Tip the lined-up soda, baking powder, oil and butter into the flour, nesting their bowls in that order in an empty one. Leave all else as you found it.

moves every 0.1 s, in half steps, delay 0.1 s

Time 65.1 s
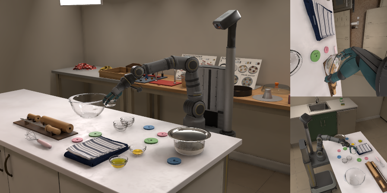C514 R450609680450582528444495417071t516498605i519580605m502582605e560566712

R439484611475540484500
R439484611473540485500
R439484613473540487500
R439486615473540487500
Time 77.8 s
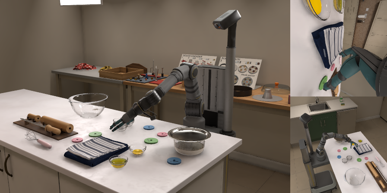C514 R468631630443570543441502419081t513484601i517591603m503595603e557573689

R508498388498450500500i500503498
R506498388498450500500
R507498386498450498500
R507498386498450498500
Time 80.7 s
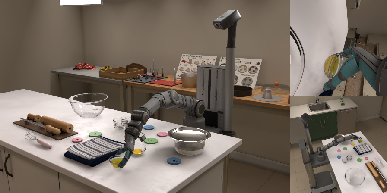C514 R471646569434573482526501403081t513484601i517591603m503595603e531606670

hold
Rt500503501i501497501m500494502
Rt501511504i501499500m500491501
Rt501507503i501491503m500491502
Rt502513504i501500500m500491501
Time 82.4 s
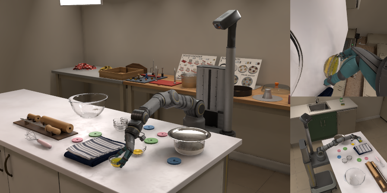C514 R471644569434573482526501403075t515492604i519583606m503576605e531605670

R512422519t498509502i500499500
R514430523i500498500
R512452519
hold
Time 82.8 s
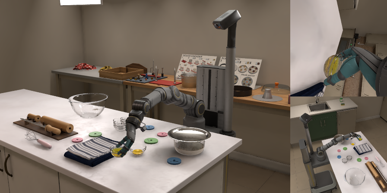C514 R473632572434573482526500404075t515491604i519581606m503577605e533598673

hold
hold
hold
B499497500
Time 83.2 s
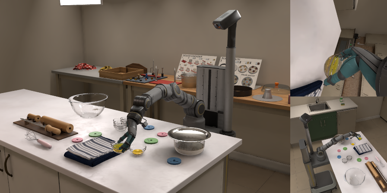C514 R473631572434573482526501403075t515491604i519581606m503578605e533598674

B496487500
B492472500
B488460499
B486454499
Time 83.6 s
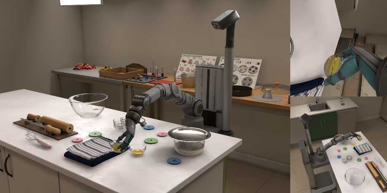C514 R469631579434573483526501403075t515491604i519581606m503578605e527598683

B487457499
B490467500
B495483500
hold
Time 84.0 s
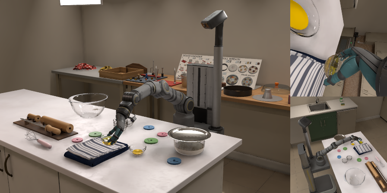C514 R459630594434573482526500403075t515491604i519581606m503578605e519598696

hold
hold
hold
hold
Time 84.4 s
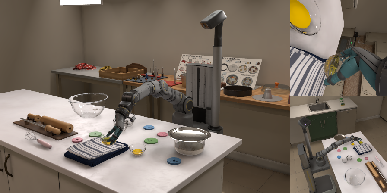C514 R459631594434573483526500403075t515491604i519581606m503578605e519598695

hold
R499490510500502500500
R496482520498506500500
R492470537498512500500
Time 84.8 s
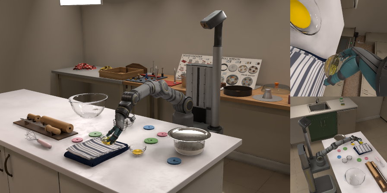C514 R459630595434573483525500403075t515491604i519581606m503578605e519596696

R489462553500516500500
R485456573500520500500
R481456591500524500500
R479460600500526500500
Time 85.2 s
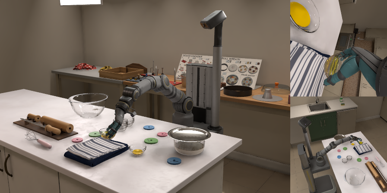C514 R457624604432573489516500401075t515491604i519581606m503578605e522586704

R476464606500528500500
R476470606500528498500
R476472608502528498500
R476476610502528498500
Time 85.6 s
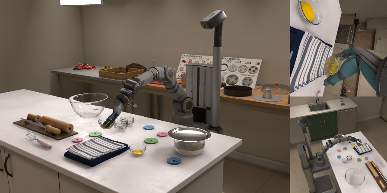C514 R453618621431573499501499400075t515491604i519581606m503578605e529577713

R476480610502528500500
R474482610500528500500
R474484610500528500500
R474486610500528500500
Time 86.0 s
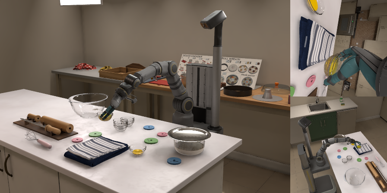C514 R449615640432573510485500401075t515491604i519581606m503578605e535571721

R472488610500528498500
R472488610502528498500
R470490610502528500500
R471492612502528500500
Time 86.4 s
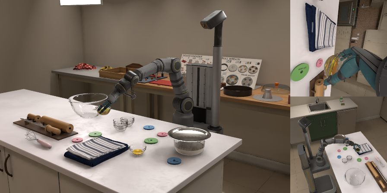C514 R445613659435573521470500405075t515491604i519581606m503578605e541568726

R469492612500528500500
R469492612500528500500
R469494612500530500500
R469494612500528500500
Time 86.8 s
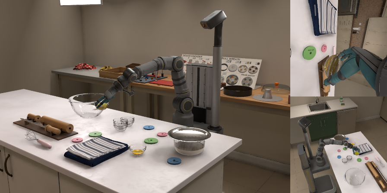C514 R440612678439573531455500411075t515491604i519581606m503578605e544567730

R469494612500528500500
R467496611500528500500
R467496611502528498500
R467496613502528498500
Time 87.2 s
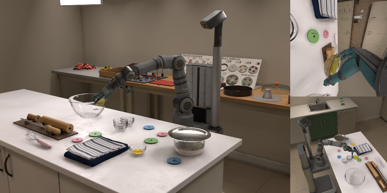C514 R435612697444573540441499419075t515491604i519581606m503578605e546566732

R467496613500528500500
R465498613500528500500
R465498613500530500500
R463494613494532495500
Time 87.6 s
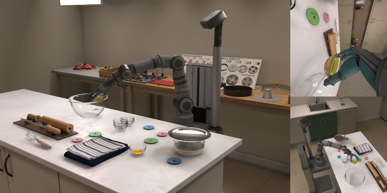C514 R430611716452573549429500430075t515491604i519581606m503578605e544567734

R463490611487536489500
R462490609479538486500
R462490601475538484500
R466492583471534483500
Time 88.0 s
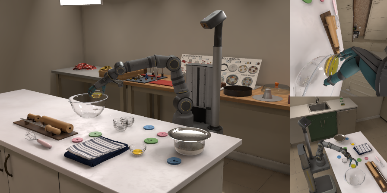C514 R424610734467580551416500446075t515491604i519581606m503578605e537568734

R472492564467530483500
R478496538461526482500
R484500521459524484500
R487504511457522484500
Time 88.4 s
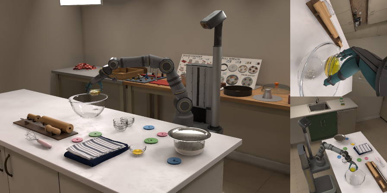C514 R420610744484591538408500462075t515491604i519581606m503578605e528572736

R489508507457520486500
R489506507457520486500
R489504509455520488500
R489502511455520490500
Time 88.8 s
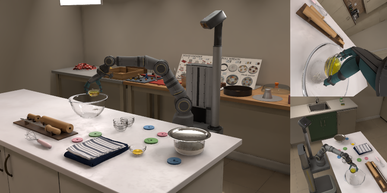C514 R419611745495599516404500473075t515491604i519581606m502578605e522576739

R491500513455520490500
R491500513455518492500
R493498515454518494500
R493500515454520494500
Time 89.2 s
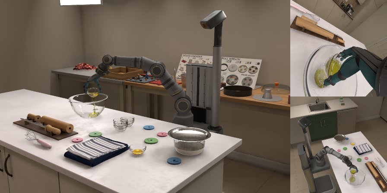C514 R418611746501599490401500484075t515491604i519581606m502578605e518579744

R494500518454520496500
R494498518454520496500
R496498518454520498500
R496498520454520500500
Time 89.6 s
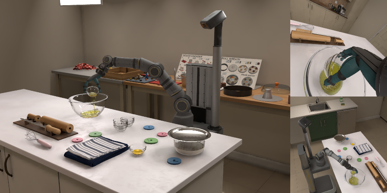C514 R417611748501593464400500496075t514491604i519581606m502578605e516581748

R498498520454520502500
R498498520454520502500
R500498520453520504500
R502498520453520506500
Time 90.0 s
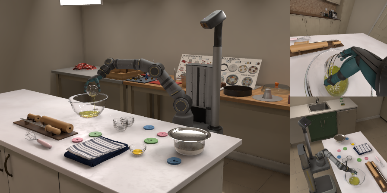C514 R416611751495580441400500507075t514491604i519581606m502578605e518580753

R502500520453520506500
R504502518453520508500
R504504518455520508500
R506502519455520510500
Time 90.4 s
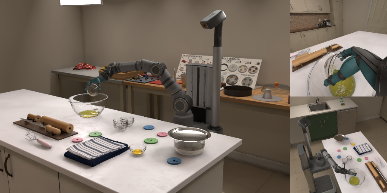C514 R416610754485561422402500519075t514491604i519581606m502578605e522579756

R508500519457520510500
R508500517459518510500
R507500513463516511500
R505500509475512508500
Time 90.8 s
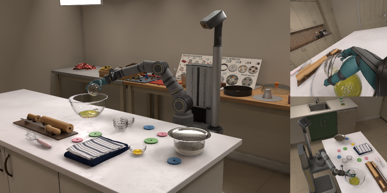C514 R417610756473540412405500530075t514491604i519581606m502578605e525578758

hold
hold
hold
hold
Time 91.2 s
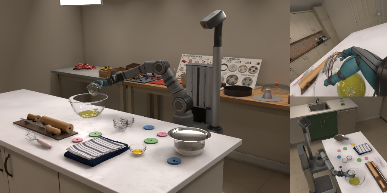C514 R417609757468531411406500534075t514491604i519581606m502578605e526577758

hold
hold
R498500496
hold
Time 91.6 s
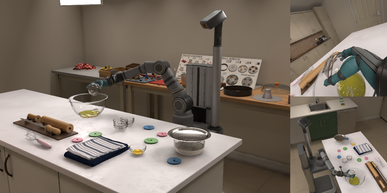C514 R417609757468531411406500534075t514491604i519581606m502578605e526577758

hold
R500498496
hold
R500498498
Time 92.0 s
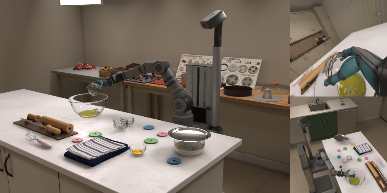C514 R417609757468532411406500534075t514491604i519581606m502578605e526577758

hold
hold
R498500496508496497500
R497500492517492494500
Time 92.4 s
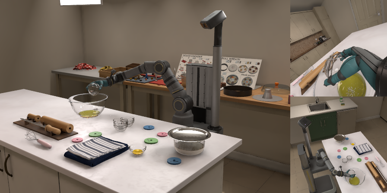C514 R417609757468532411406500534075t514491604i519581606m502578605e526577758

R493500487527486490500
R491500485535484489500
R492498481541482490500
R494496481545480490500
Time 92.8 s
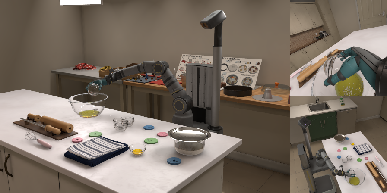C514 R417610755477547415404500526075t514491604i519581606m502578605e523578757

R494494479547480490500
R494496479547480492500
R496496478547480494500
R498498478547480494500
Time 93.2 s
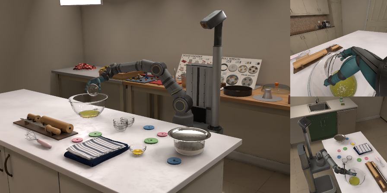C514 R416610753489569428401500515075t514491604i519581606m502578605e519580754

R498490478547480496500
R500480478547480496500
R500472478546480498500
R504468476546480500500
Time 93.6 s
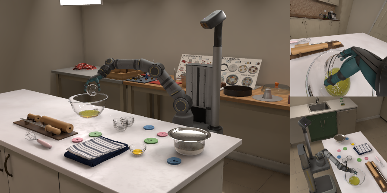C514 R416609750498586448400500503075t514491604i519581606m502578605e517581750

R511470467546482502500
R522472454546482502500
R538476433548484502500
R554480415548484504500
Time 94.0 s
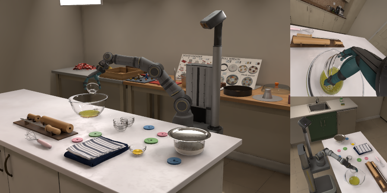C514 R419605745502596473400500492075t514491604i519581606m502578605e519578744

R566490398548486506500
R575500390548486506500
R579510387547486508500
R579516387547486508500
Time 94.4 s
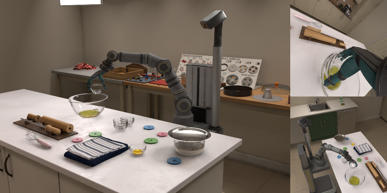C514 R429604729500600500401500484075t514491604i519581606m502578605e534570735

R579522387547486508500
R579524389547486510500
R579528391549486511500
R578532393549486513500
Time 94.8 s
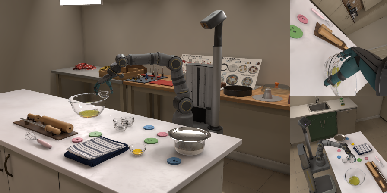C514 R442608711493596527403500476075t514491604i519581606m502578605e545567732

R578538395547486512500
R576544397547486514500
R573552402547486516500
R571560408545488516500
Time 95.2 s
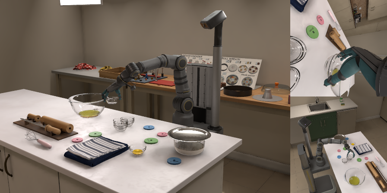C514 R455614695483584551405500469075t514491604i519581606m502578605e548566730

R557556425533492511500
R539546445
R521532468506500503500
R510520483
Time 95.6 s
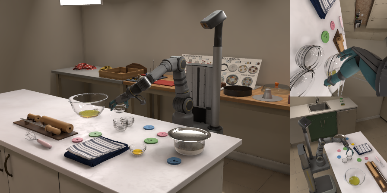C514 R464622683476573564406500465075t514491604i519581606m502578605e545568725

hold
hold
hold
R500500500
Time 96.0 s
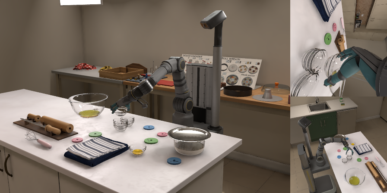C514 R465624682476573564406500465075t514491604i519581606m502578605e545568724

hold
hold
hold
hold
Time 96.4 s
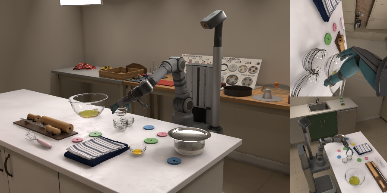C514 R465624682476573564406500465075t514491604i519581606m502578605e545568724

R498500502
hold
hold
hold
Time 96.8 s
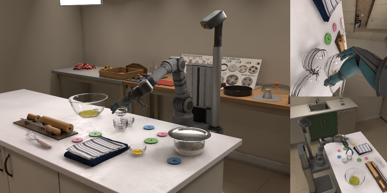C514 R465624682476573564406500465075t514491604i519581606m502578605e545568724

R496512500
R494526499
R494544497
R494554497
